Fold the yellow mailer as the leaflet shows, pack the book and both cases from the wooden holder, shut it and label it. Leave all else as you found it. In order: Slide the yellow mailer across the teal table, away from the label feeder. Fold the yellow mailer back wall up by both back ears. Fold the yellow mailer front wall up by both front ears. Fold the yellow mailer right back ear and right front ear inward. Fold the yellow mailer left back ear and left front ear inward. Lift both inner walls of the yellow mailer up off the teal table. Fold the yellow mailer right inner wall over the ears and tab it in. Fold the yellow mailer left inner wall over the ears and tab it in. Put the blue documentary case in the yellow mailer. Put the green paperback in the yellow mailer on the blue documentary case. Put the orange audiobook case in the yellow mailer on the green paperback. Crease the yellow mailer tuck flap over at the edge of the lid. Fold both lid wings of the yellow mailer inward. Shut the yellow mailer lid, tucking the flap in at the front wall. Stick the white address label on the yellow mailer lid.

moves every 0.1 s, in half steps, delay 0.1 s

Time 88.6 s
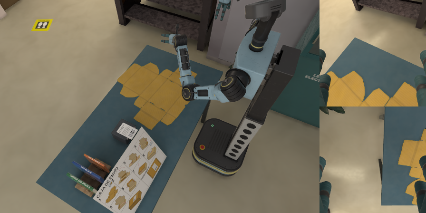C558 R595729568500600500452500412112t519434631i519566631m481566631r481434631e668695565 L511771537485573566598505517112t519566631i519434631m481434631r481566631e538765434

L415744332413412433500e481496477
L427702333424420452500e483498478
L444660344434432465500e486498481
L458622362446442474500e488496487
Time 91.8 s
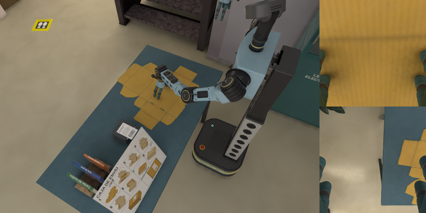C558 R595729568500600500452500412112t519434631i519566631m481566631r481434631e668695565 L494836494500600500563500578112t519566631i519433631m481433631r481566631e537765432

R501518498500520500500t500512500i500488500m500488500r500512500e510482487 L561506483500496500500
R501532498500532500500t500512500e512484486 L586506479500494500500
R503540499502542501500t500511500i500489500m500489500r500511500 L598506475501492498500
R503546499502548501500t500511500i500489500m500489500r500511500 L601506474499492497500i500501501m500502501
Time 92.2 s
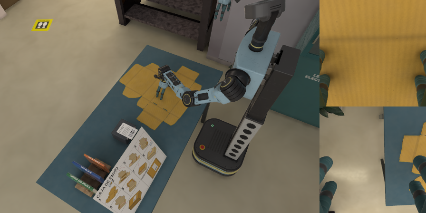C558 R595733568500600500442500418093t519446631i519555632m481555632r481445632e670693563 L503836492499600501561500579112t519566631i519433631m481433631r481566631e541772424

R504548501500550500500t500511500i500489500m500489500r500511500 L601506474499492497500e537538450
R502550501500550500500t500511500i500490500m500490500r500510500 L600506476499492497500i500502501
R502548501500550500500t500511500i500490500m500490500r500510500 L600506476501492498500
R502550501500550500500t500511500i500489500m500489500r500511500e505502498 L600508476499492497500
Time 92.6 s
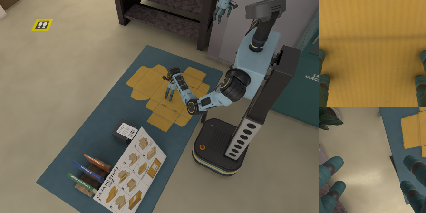C558 R595741569500600500422500438068t519460631i519543632m481543632r481457632e671693562 L519836489499600501557500582112t519566631i519433631m481433631r481566631e547778416

R502548501500550500500t500512500i500489500m500489500r500511500e504504500 L600508476499492497500
R502548501502550501500t500512499i500489499m500489499r500511499 L602506476499492497500
R502548501502550501500t500506499i500488499m500488499r500512499 L602506476501492498500
R502550501502550501500t500505500i500494500m500494500r500506500 L601506474501492498500i500502500m500503501
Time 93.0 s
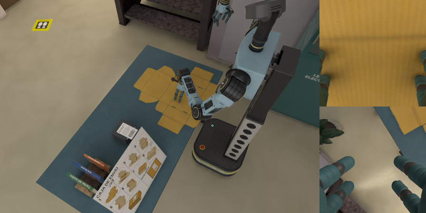C558 R595749569500600500408500462041t519474631i519531631m481531631r481469631e671693562 L534836486499600500554500584112t519566631i519433631m481433631r481566631e555782411

R503550499500550500500i500495500m500495500r500505500 L601506474
R501548498498550499500t500503499i500495499m500495499r500505499 L600508476499494497500e544514470
R498548499498550499500t500511497i500482495m500482495r500518495 L595504478499494497500t500494500i500508500m500508500r500493500e540512475
R496548499498550499500t500499500i500499500m500499500r500501500 L569496483t500488500i500514500m500513500r500487500e527508481
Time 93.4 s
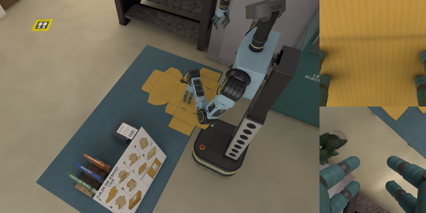C558 R596757569501600499401500489029t519478631i519523631m481523631r481477631e670693562 L550836482499600501551500586112t519566631i519434631m481434631r481567631e562785406

R494548498498548499500t500497501 L538484487501496498500t500487500
R491548496496548499500i500507502m500507502r500493502 L505472487503498497500t500487501i500514501m500514501r500486501
R491548496495548496500 L483466484509498495500t500487500i500513500m500513500r500487500
R489548496493548495500 L464468477512500492500t500488500i500513500m500513500r500488500
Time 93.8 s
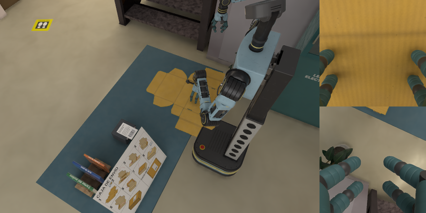C558 R595766570501600497401502517029t519477631i519522631m481522631r481478631e668695565 L556834481501600501549498587087t519552631i519448631m481447631r481553631e564785403

R488548493493548495500 L449474471516500492500t500489500i500512500m500512500r500488500
R484548491493548497500 L442478468519500490500t500488500i500513500m500512500r500488500
R482548491491548496500 L440480467520500489500t500488500i500512500m500512500r500488500
R480548490489546496500e480560524 L438482466520500489500t500488500i500512500m500512500r500488500
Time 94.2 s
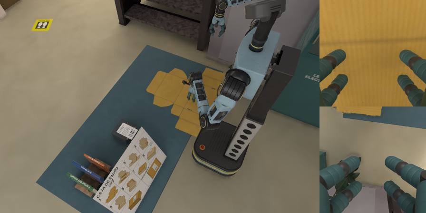C558 R592774569503600493410505542030t519477631i519523631m481523631r481477631e665702569 L548829477506599510548488587057t519537631i519463631m481461631r481539631e561784396

R480546492489546496500e482590523 L440482467520500489500t500489500i500512500m500512500r500488500
R477546493487546495500e489640517 L438482466520500489500t500495500i500505500m500510500r500489500e492490471
R473546491485546494500e485658509 L438480466519500490500t500496500i500505500m500505500r500495500e479482455
R467548487483546493500 L440482467519500490500i500502500m500501500
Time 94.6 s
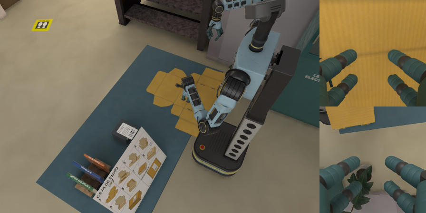C558 R589781568503599485424512564030t519477631i519523631m481523631r481477631e663720572 L538826472512597521547475585036t519525631i519474631m481474631r481526631e559782389

R464548483483544493500 L438482466521500491500t500487496i500518495m500517495r500483495
R459548479481544493500 L438486466522498489500t500499500i500501500m500502500r500498500
R459546479479542494500 L438486466522498489500i500499501
R459546479477542493500 L438490466520500489500i500494502
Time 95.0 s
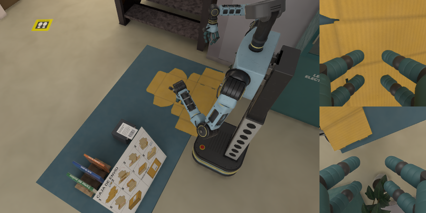C558 R583789566501596474443522579030t519477631i519523631m481523631r481477631e657738571 L528824467518593532545463581021t519519630i519482630m481482630r481518630e556779382

R458546481477542493500 L438492466520500489500
R457546483477544493500 L438494466520500489500
R457546483477544493500 L440496467522500489500
R458546481476544495500 L440496467522500489500
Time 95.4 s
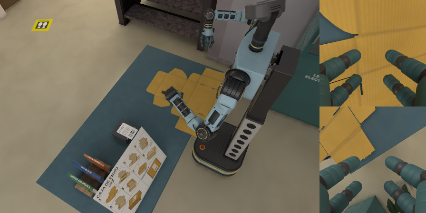C558 R576797563498592461464536586030t519477631i519523631m481523631r481477631e651748569 L518822462524588542542452577029t519523631i519478631m481477631r481523631e554777380

R458546481476544495500 L440498467521498491500
R458546481476544495500 L439496469519498490500
R457546483477544493500 L439498469519498490500
R458546481477544493500 L439496469520500489500
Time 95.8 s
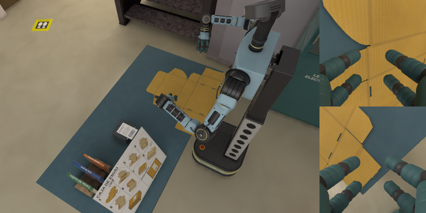C558 R568804560490586450487549586030t519477631i519523631m481523631r481477631e647755566 L509822457528581552539441571029t519523631i519477631m481477631r481523631e551776380

R458546481477544493500 L442498468520500489500
R458546481476542495500 L447496470517500490500
R458548481476544495500 L458498476514500493500
R458548481476544495500 L474498485510500497500
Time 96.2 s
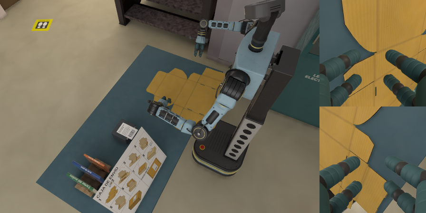C558 R561812557481579442510560579030t519477631i519523631m481523631r481477631e643761562 L499821453533573560535431564029t519523631i519477631m481477631r481523631e547775382

R460546482477544493500
R466540484481538494500
R473532487484532496500
R482522491490520498500 L501498498
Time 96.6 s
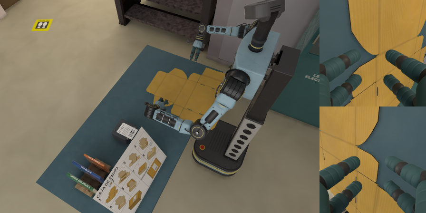C558 R554819554470572438529569566030t519477631i519523631m481523631r481477631e640766558 L497821452534570562534429562029t519523631i519477631m481477631r481523631e546774382

hold
R499502497498504499500
hold
hold
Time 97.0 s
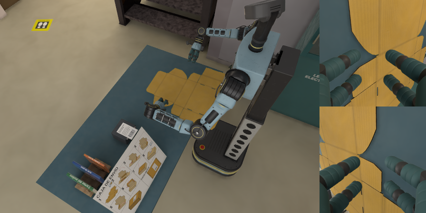C558 R552821553466571438534571562030t519477631i519523631m481523631r481477631e640767557 L497821452534571562534429562029t519523631i519477631m481477631r481523631e546774382

hold
R500500500 B496501500
B483502500
B467504500
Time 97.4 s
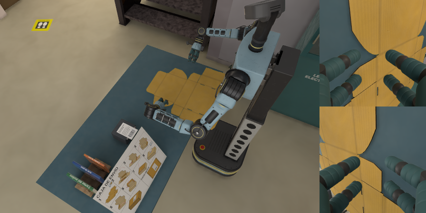C558 R553822552466571438534571562030t519477631i519523631m481523631r481477631e642767556 L498822451534571562534429562029t519523631i519477631m481477631r481523631e548774381

B457506501
B457506501
B466505501
B483502500
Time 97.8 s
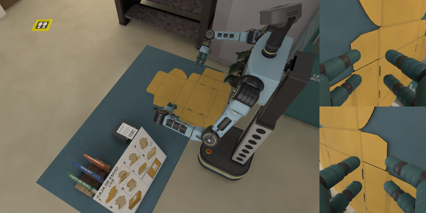C558 R569820541466571438533571562030t519477631i519523631m481523631r481477631e655767546 L514820439533570563535429561029t519523631i519477631m481477631r481523631e562774371

L490506509499500497500
L490506509
hold
hold
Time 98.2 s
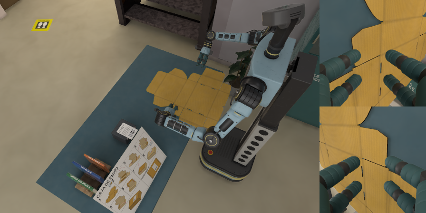C558 R567822542466571438534571562030t519477631i519523631m481523631r481477631e655767546 L512822440534570562533429562029t519523631i519477631m481477631r481523631e562774371

hold
hold
hold
hold
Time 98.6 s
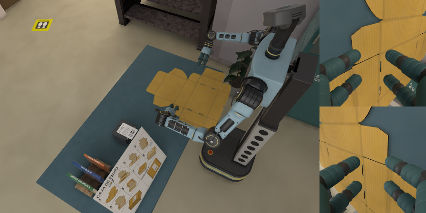C558 R568821541466571438534571562030t519477631i519523631m481523631r481477631e656767546 L513821439534570562534429562029t519523631i519477631m481477631r481523631e562774371

hold
hold
hold
B502500499
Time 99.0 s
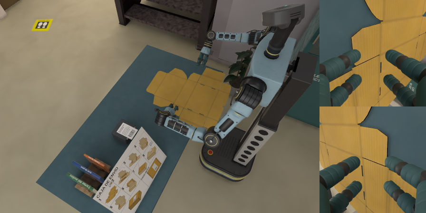C558 R568821541466571438534571562030t519477631i519523631m481523631r481477631e656767546 L513821439534570562534429562029t519523631i519477631m481477631r481523631e562774370

B506500498
B508500497
B506500498
hold
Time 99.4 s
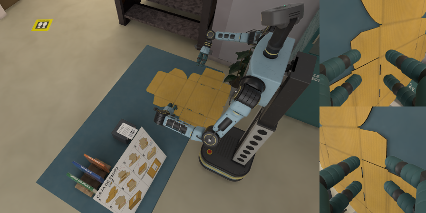C558 R566821543466571438534571562030t519477631i519523631m481523631r481477631e654767547 L510821442535570562534429562029t519523631i519477631m481477631r481523631e559774372

hold
hold
hold
hold
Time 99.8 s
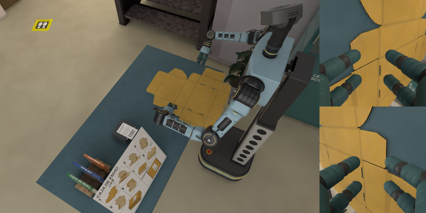C558 R567821543466571438534571562030t519477631i519523631m481523631r481477631e654767547 L511821441534570562534429561029t519523631i519477631m481477631r481523631e560774372

hold
hold
hold
hold
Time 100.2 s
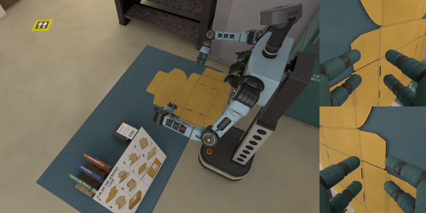C558 R567821543466571438534571562030t519477631i519523631m481523631r481477631e654767547 L511821441534570562534429562029t519523631i519477631m481477631r481523631e560774372

Re495510491
Re490520481
hold
Re492516482
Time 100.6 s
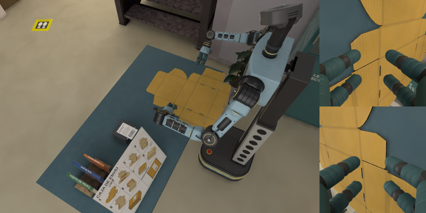C558 R567821543466571438534571562030t519477631i519523631m481523631r481477631e654769545 L511821441534570562534429562029t519523631i519477631m481477631r481523631e560774372

hold
hold
hold
hold
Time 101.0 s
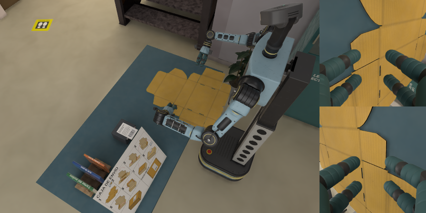C558 R567821543466571438534571562030t519477631i519523631m481523631r481477631e653770543 L511821441534570562534429562029t519523631i519477631m481477631r481523631e560774372

R494516487500498500500 L510516502500498500500
R487534473500496500500 L520536504500496500500
R480552459 L527554507500494500500
R477560456502496501500 L529562508
R483552463502496501500 L524552510499496502500
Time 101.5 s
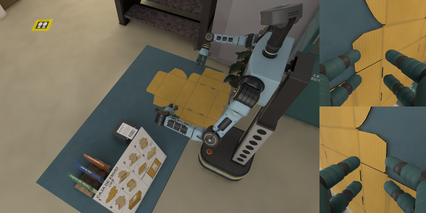C558 R564827539467570437533571562030t519477631i519523631m481523631r481477631e650772540 L513827442533570563533429562029t519523631i519477631m481477631r481523631e563776373

R489538474 L518538509
R492520482 L511520511
R495510485 L510508513
R494502487 L510502513500500500500
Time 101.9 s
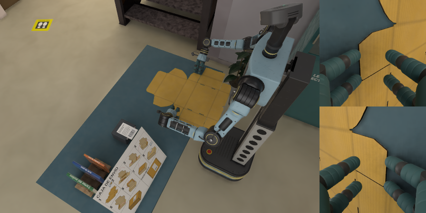C558 R562833535468571437532571563030t519477631i519523631m481523631r481477631e647773539 L516833444532571563532429563029t519523631i519477631m481477631r481523631e564777374

R496500488 L508500512
R497500490 Li500499500
hold
R498498495 L503496503
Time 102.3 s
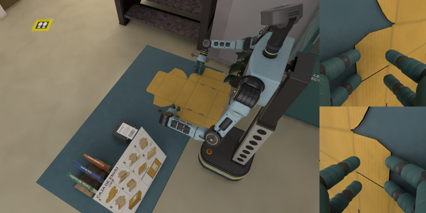C558 R562833533468571438532570563031t519477631i519524631m481523631r481477631e647774538 L517833445532571563533430563030t519523631i519477631m481477631r481523631e564777374

R498494495 L503492503
R498488495 L503488503
R499482493 L505482504
R499472491 L506472507
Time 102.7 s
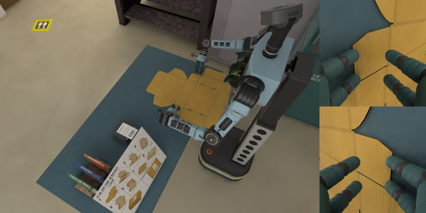C558 R561832533468571438532570564032t519477631i519525631m481525631r481477631e647774538 L517832446532571563532430563032t519523631i519475631m481475631r481523631e564777374

R498462488i500497500m500498500 L507462509i500502500
R495456485m500497500 L508458512i500504500m500503500
R492456482i500495500m500496500 L511456515m500505500
R490458477m500495499 L513458520i500506499m500506499
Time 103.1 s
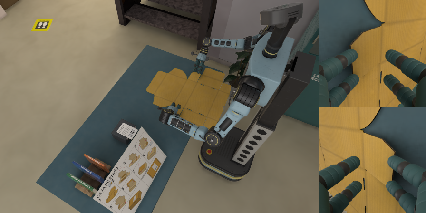C558 R561826532468572438533570564034t519477631i519527632m481526632r481477631e649773539 L517826447532571562533430564034t519523631i519473632m481473632r481523631e565777372

R489460474i500493499m500494499 L516460526i500507499m500507499
R487464469m500493499 L518464529i500507499m500507499
R487468469i500493499 L517470528i500506499m500507499
R494478483m500495500 L509480515i500505499
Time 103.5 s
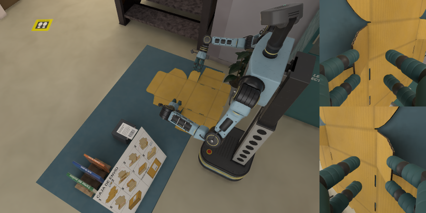C558 R560820530468572438533569564031t519477631i519524631m481524631r481477631e649773540 L519820449531572562533430564030t519523631i519477631m481477631r481523631e564777372

R505492504 L499492493i500502500
R518518529 L487516469m500500501
R525540545i500502500m500502500 L478540452i500498501m500498501
R526562543i500504500m500504500 L479562455i500497501m500496501
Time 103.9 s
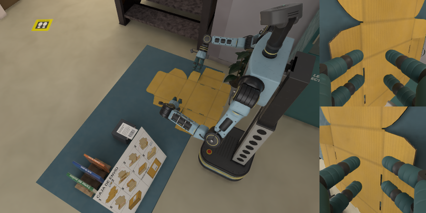C558 R560819530468571437532570563026t519477631i519519631m481519631r481477631e650772540 L518819449532571563532430563026t519523631i519481630m481481631r481523631e564777371

R520572532 L484572465i500497500
R512562518 L490562481i500497500
R506542507 L497542490
R502522501 L501522496
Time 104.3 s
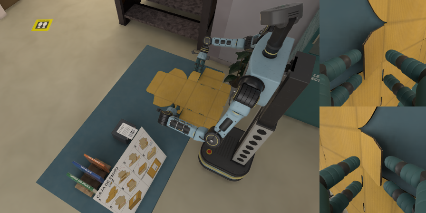C558 R563830535468570437532571563030t519477631i519523631m481523631r481477631e648773539 L515830443533570563532429563029t519523631i519478631m481478631r481523631e564777373

hold
hold
hold
hold
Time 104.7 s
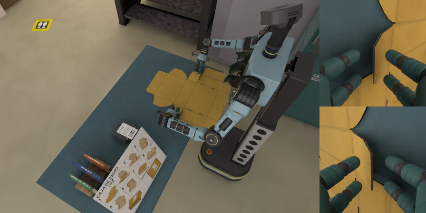C558 R562832535468571437532571563030t519477631i519523631m481523631r481477631e648773539 L516832443532571563532429563030t519523631i519477631m481477631r481523631e564777373

hold
L502498501
R503496499
hold
L502500501
hold
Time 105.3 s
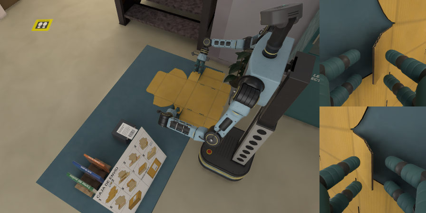C558 R563832535468571437532571563030t519477631i519523631m481523631r481477631e648773539 L516832444532571563532429563030t519523631i519477631m481477631r481523631e564777373

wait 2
R499502493t500503500i500497500m500497500r500503500 L507500505t500499500m500501500r500499500
R494504489500498500500t500504499i500494499m500493499r500507499 L508500512500502500500t500495499i500508498m500509498r500492498
R489506485497492497500t500504500i500496500m500496500r500504500 L508502516499508497500t500495500i500505500m500505500r500495500
R484506485496484494500t500504500i500494500m500496500r500504500 L505504519499516493500t500495500i500510500m500505500r500496500
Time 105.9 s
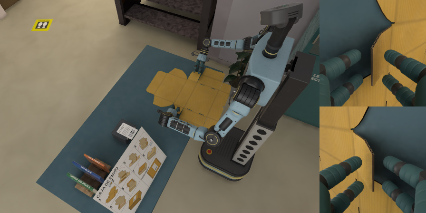C558 R562832534469571437532571563023t519480630i519519630m481519631r481482631e646774538 L517832445533571562533429563022t519519631i519481630m481482631r481518630e564777374

R482506486495474491500t500503501i500497501m500496501r500504501 L499504519496524490500t500496501i500503501m500504501r500497501
R480504490493468491500t500504500i500497500 L497504518496532488500t500495500i500504500m500505500r500496500
R481504493492464488500t500505500i500496500m500495500r500504500 L495504517494534487500t500495500i500503500r500495500
R483502493492464488500t500504499i500494499m500494498r500506498 L496502516494536487500t500495498i500507498m500507497r500493498
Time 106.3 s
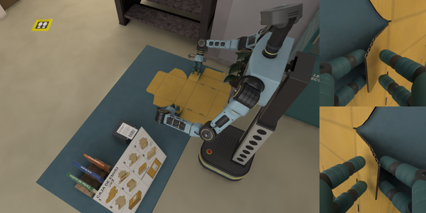C558 R559834532483569430525572565014t519485631i519515631m481515631r481485631e634771538 L516833448547569555538428559012t519514631i519486631m481487631r481514631e556775383

R485502494494468489500t500511495i500482493m500482492r500518492 L497502514496532490500t500488495i500519492m500518492r500482492
R489498496495472491500t500502499i500497499m500495498r500505498 L497500512497526492500t500497499i500504499m500505499r500496499
Rt500507497i500489495m500488495r500512495 L500498506498516495500t500494498i500508497m500509497r500491497
Rt500510495i500483491m500482490r500519490 L501498503t500493498i500510496m500511495r500489495
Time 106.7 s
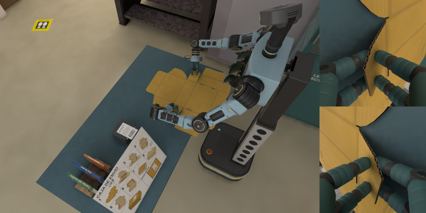C558 R557834532498567426519573565001t519491629i519508629m481508629r481491629e618765537 L516834450558567546542427554001t519509629i519492629m481492630r481509630e549771392

Rt500511495i500482490m500481489r500520489 L502498501498504499500t500495498i500509496m500510495r500490495
Rt500511495i500480488m500479487r500522487 Lt500495498i500510495m500511494r500489495
R503500497t500512494i500478486m500477485r500524485 Lt500489494i500519489m500520488r500481489
Ri500477486m500476485r500525485 Lt500485492i500524485m500525484r500475485
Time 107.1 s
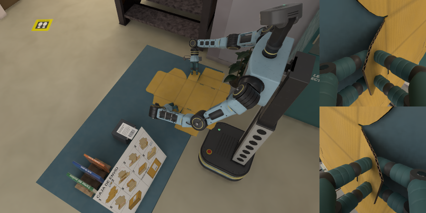C558 R557834532499567426518573566000t519493628i519507628m481507629r481492629e617764536 L516833450559567544543427553000t519508629i519492629m481493629r481508629e548770393

hold
hold
L503500499m500525484
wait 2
R506494496503498514500 L507494499511500511500
R510488496505498530500 L510488496521500522500
R516482493506498543500 L515484491531500530500
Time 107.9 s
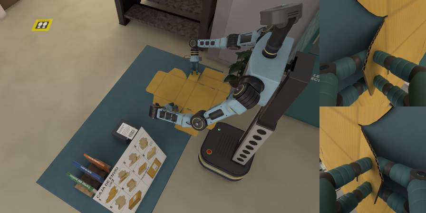C558 R557834532497567426516573566000t519493627i519507628m481506629r481493629e622767537 L516833450558567546544427552000t519507628i519493629m481494629r481507629e550772390

R518480492507498548500 L517482490534502533500
R520482493506498550500 L517482490536504534500
R518484492504498549500 L515484489539504533500
R518486492504496549500 L515486491539506533500t500488494i500524485r500476485
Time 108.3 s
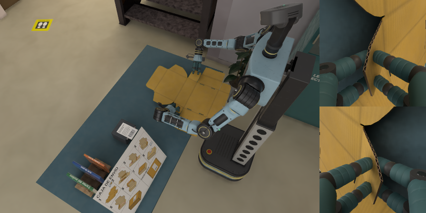C558 R559831531481567428497573569000t519494627i519507628m481506628r481492629e638772538 L518831449546567558558428538000t519506628i519493629m481494629r481508629e559776380

R520488493504494549500 L515488491539508533500
R520490493503492551500 L516490492537510532500
R520492493503490551500 L516492492537512532500
R521492491504488549500t500511495r500525484e547510491 L516494492537514530500
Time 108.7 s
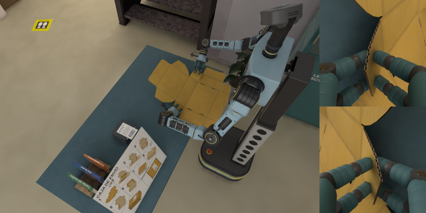C558 R562829530466561429476568569000t519494627i519507628m481506628r481492629e648775537 L520829447538561569571433521000t519506628i519493629m481494629r481508629e566778374

R521494491504488549500e543508489 L516496492537516530500
R521496491507486548500 L516496492537516530500
R521496491507484548500 L516498493535518531500
R519498490507484548500 L514498493535520531500
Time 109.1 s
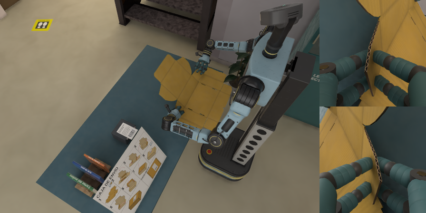C558 R565828529456553427455557569000t519494628i519507628m481506628r481492629e655776535 L522828446535552578582443502000t519506628i519493629m481495629r481508629e570779372

R519498490507482546500 L513498494532522532500
R518500492507480546500 L513500494532522532500r500475484
R516500492508478544500 L512500496530524532500
R514502493509474542500 L510502496531526530500
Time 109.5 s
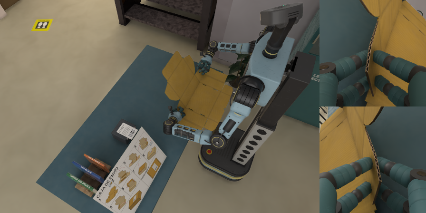C558 R568827528451544424436541565000t519494628i519507628m481506628r481492629e656777533 L524827445536544582590460483000t519506628i519493629m481495629r481508629e572780372

R513500494510472541500 L509500495529530529500
R511502494512470539500 L508500497527532530500
R510502496513470538500 L508500497524532531500
R510500496516470536500 L505500498522532531500
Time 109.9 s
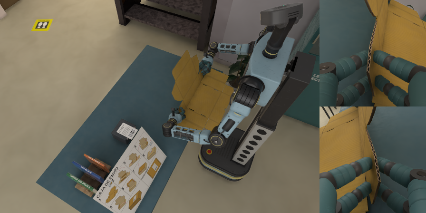C558 R570827527454537419420521555000t519494628i519507628m481506628r481492629e653778533 L525827445542537583591478463000t519506628i519493628m481495629r481509629e569780375

R510500497516470535500t500510496r500526483 L506500496521532532500
R508500497519470533500 L505498498519532533500m500522485r500473483
R508500497521470534500 L506498496518530535500
R508500497523472533500 L506498496516530536500
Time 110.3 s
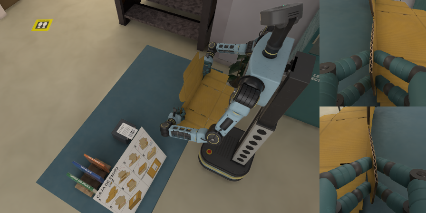C558 R571827526461535415409500542000t519493628i519507628m481505628r481492629e650777533 L526827444550535579585499447000t519507628i519493628m481496628r481509629e565779377

R508498497525472534500 L508498497515528538500
R508498497526474532500 L508498497514526540500
R509498495528476533500 L509498495513526542500i500522487r500473482
R509498495530478532500 L510498496511524541500
